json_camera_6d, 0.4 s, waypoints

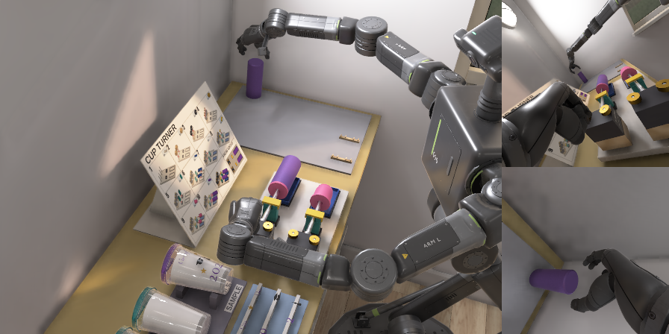R 15 -402 2145, 16 39 91, -92 -28 29, 75, tips 15 2 125, 24 91 125, 6 92 125, -10 40 66, -21 39 60. L 11 139 1543, 9 33 94, -16 94 -32, 0, tips 21 -44 80, 18 -45 123, 6 -43 75, -10 -40 67, -22 -39 60. Base. Camera 2029, 6 -77 -63
{"right": {"position": [0.015, -0.402, 2.145], "rotation": [-0.366, 0.877, -0.312, -0.916, -0.281, 0.285], "gripper": 0.075, "thumb": [0.015, 0.002, 0.125], "index": [0.024, 0.091, 0.125], "middle": [0.006, 0.092, 0.125], "ring": [-0.010, 0.040, 0.066], "little": [-0.021, 0.039, 0.060]}, "left": {"position": [0.011, 0.139, 1.543], "rotation": [0.984, 0.120, -0.132, -0.157, 0.935, -0.317], "gripper": 0.000, "thumb": [0.021, -0.044, 0.080], "index": [0.018, -0.045, 0.123], "middle": [0.006, -0.043, 0.075], "ring": [-0.010, -0.040, 0.067], "little": [-0.022, -0.039, 0.060]}, "base": [0.000, 0.000, 0.000]}

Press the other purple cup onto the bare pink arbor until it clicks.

{"right": {"position": [0.014, -0.399, 2.158], "rotation": [-0.356, 0.890, -0.284, -0.921, -0.283, 0.266], "gripper": 0.075, "thumb": [0.014, 0.002, 0.125], "index": [0.024, 0.091, 0.125], "middle": [0.006, 0.092, 0.125], "ring": [-0.010, 0.040, 0.066], "little": [-0.021, 0.039, 0.060]}, "left": {"position": [0.011, 0.139, 1.543], "rotation": [0.984, 0.121, -0.132, -0.158, 0.935, -0.317], "gripper": 0.000, "thumb": [0.021, -0.044, 0.080], "index": [0.018, -0.046, 0.123], "middle": [0.006, -0.043, 0.075], "ring": [-0.010, -0.040, 0.067], "little": [-0.023, -0.039, 0.061]}, "base": [0.000, 0.000, 0.000]}
